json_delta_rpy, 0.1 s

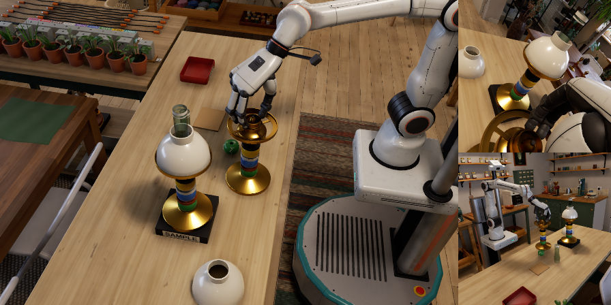R 542 192 268, -1 0 -100, 75 66 -1, 41, tips 21 35 176, 34 98 178, 8 97 178, -14 58 81, -31 59 73. Base. Camera 459 1119 1052, 11 -70 -71, -98 -18 2

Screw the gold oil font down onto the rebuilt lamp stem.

{"arm": {"position": {"x": -0.2, "y": -0.2, "z": -0.5}, "rotation": {"roll": 0.0, "pitch": 0.1, "yaw": -5.7}, "grip": 0.19}}
